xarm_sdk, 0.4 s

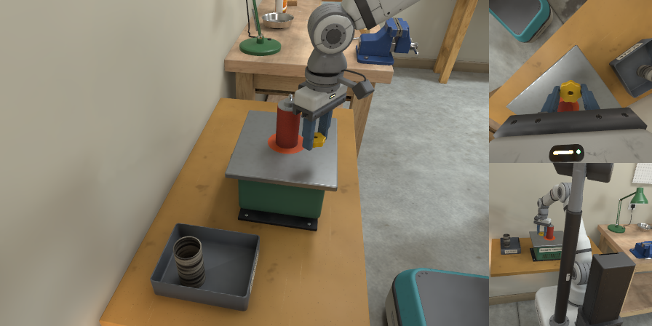R 639 77 220, 0 1 -100, 59 81 0, 40. Camera 680 694 632, 14 -77 -62, -99 -17 -1
arm.set_servo_cartesian([639.3, 77.4, 220.0, 179.8, -0.3, 143.9])
arm.set_gripper_position(310)

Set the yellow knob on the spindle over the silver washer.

arm.set_servo_cartesian([639.7, 76.9, 285.6, 179.8, -0.2, 191.7])
arm.set_gripper_position(234)
